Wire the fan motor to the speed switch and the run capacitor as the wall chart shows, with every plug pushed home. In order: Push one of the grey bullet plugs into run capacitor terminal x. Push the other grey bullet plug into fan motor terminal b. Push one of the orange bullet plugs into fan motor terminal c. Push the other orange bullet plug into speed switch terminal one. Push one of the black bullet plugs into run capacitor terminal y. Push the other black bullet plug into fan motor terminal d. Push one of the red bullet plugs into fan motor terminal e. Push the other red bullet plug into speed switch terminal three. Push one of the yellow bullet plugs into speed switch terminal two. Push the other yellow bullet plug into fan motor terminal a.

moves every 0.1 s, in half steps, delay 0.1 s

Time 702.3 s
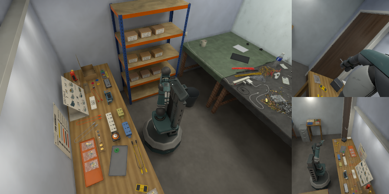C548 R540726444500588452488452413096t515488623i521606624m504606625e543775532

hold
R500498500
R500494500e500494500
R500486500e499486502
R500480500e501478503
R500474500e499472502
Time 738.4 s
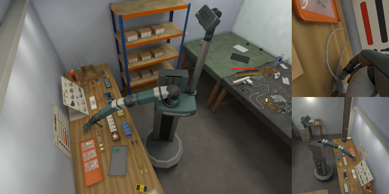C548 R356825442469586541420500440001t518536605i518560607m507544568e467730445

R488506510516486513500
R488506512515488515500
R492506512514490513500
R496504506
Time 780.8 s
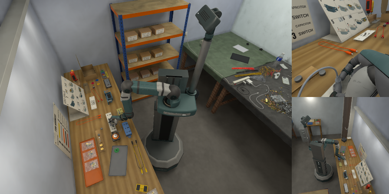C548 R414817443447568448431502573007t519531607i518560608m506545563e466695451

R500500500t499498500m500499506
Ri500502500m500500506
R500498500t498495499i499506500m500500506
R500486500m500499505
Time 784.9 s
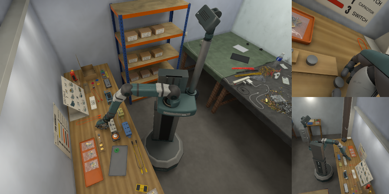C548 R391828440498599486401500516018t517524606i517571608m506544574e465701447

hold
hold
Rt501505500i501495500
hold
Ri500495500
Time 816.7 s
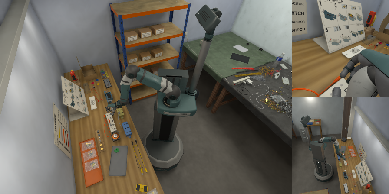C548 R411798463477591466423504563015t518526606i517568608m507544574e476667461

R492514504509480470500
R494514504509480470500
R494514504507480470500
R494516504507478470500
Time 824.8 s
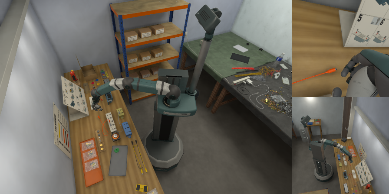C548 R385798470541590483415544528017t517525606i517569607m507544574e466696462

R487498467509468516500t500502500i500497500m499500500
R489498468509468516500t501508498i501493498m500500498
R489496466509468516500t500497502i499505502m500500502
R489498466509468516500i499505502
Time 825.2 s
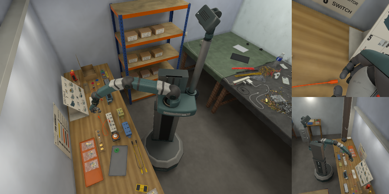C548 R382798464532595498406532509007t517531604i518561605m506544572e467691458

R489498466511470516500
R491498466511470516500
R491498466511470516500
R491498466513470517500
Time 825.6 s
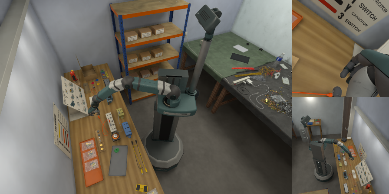C548 R379798458519597512403520489014t517527606i517567608m506544575e467687453

R491500466513470517500
R491498466513470517500
R493498464513470517500
R495500464515472517500
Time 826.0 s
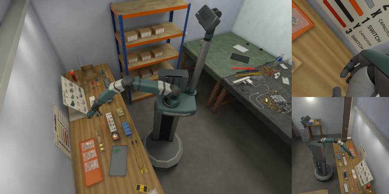C548 R376797450501597526406510466014t517527606i517567608m506544575e468684449

R495500466515472517500
R493500466515472519500
R493500466517472519500
R495500464517474519500
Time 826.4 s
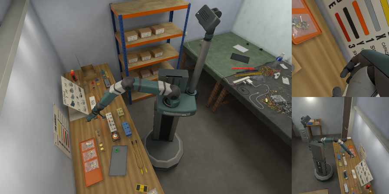C548 R375797444485593534413504450014t517527606i517567608m506544575e468683445

R495500464517474519500
R495502466517476519500
R497502468515478517500
R499504474513482515500
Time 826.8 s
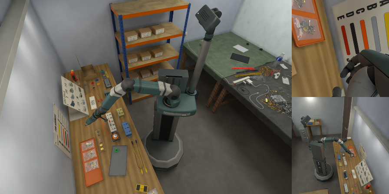C548 R373797437465584541424500435014t517527606i517567608m506544575e468684441

R497502480512486512500
R498502488508492506500
hold
R502500498500500500500
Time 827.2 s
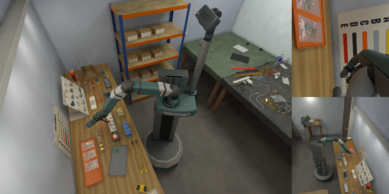C548 R372797434456579543430500429014t517527606i517567608m506544575e468685440

hold
R500500500 B499500500
B492500500
B478500500
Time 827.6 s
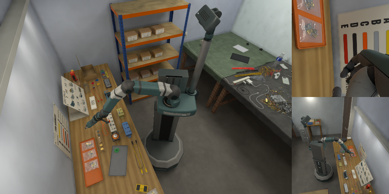C548 R372797434456579543430500429014t517527606i517567608m506544575e468685441

B462500500
B450500499
B444500499
B443500499
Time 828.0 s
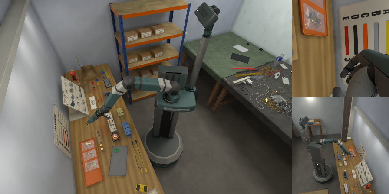C548 R374797451456579543430500429014t517527606i517567608m506544575e470685460

B447500500
B456500500
B468500500
B484500500
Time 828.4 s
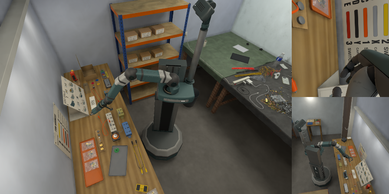C548 R376797473456579543430499429014t517527606i517567608m506544575e472685479

hold
hold
R502514496 B500500500
R502528500500498500500
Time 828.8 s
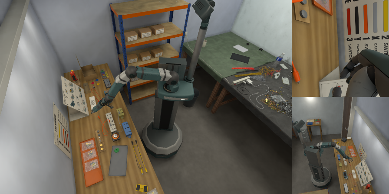C548 R376797474456579543430500429014t517527606i517567608m506544575e472686480

R502534500
R500532496
R502530496
R502530500500500500500
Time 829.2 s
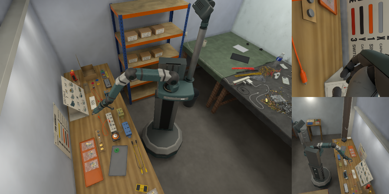C548 R376805474456579543430500428014t517527606i517567608m506544575e470691480

R500528502
R500528500
R500528500
R500528500
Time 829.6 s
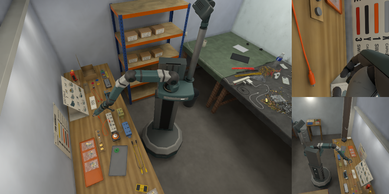C548 R376811474456579543430500428014t517527606i517567608m506544575e469697480

R500528500
R500528500
R500528500
R500528500
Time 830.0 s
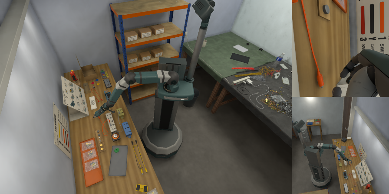C548 R376817474456579543430500429014t517527606i517567608m506544575e469703480

R502528498
R502528498
R500528500
R500528500
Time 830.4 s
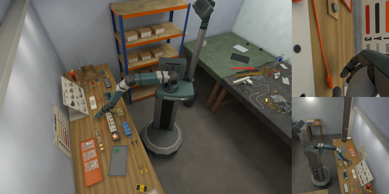C548 R376823474456579543430500428014t517527606i517567608m506544575e469708480

R500524500
R500518498
R502512500
R500504500
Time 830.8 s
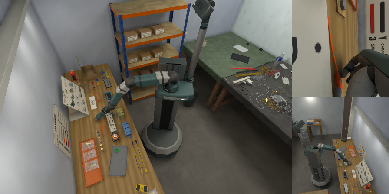C548 R376827474456579543430500429014t517527606i517567608m506544575e469712480

hold
hold
Rt501505500i501495500
hold
hold
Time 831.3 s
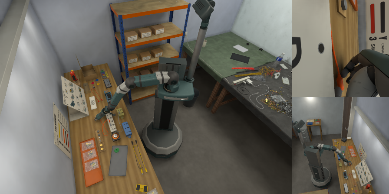C548 R376827474456579543430500429011t517529606i518565608m506544575e469712480

Ri500495500
hold
Rt500498500i500496500
Rt500497500i501496500
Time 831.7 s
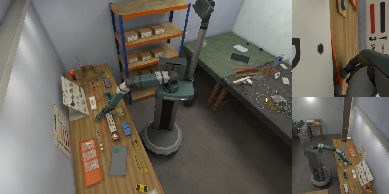C548 R376827474456579543430500429006t518532606i518560607m506544575e469712480

Ri501496500
Ri500496501
Ri500496501
Ri500496501
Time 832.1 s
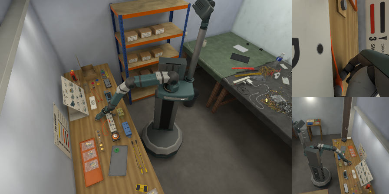C548 R376827474456579543430500429006t517529606i519557607m506544575e469712480

Ri501495500
Rt500501500i500499500
Rt500503499i500499499m500500498
Rt500504499i500498499m500500497
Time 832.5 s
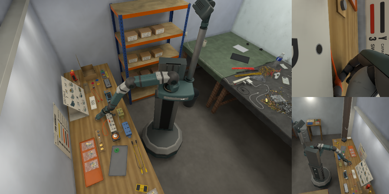C548 R376827474456579543430500429005t517529606i519554607m507544574e469712480

Rm500500497
Rm500500497
Rm500500497
Rt501502499m500500497
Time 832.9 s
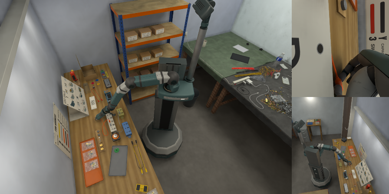C548 R376827474456579543430500429003t517531606i519555608m507544570e469712480

Rm500500497
hold
R502502500t501503498i501495498m500500497
R500496502t501504498m500500497
R500486502m500500497
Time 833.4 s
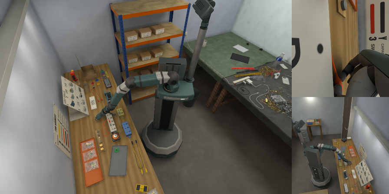C548 R376827474456579543430500429003t518532607i519555608m507544566e469712480

R500478500t500502497m500501498
R502472500t499500498i500497498
R500468500m500500501
R500474500m500499502
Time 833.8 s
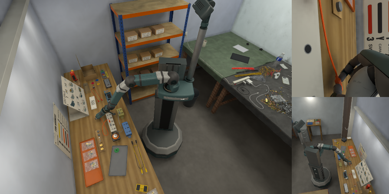C548 R376822474456579543430500428003t518531606i519555608m507545564e469706480

Rm500499503
hold
hold
R502482498498502500500t501503498i501495498
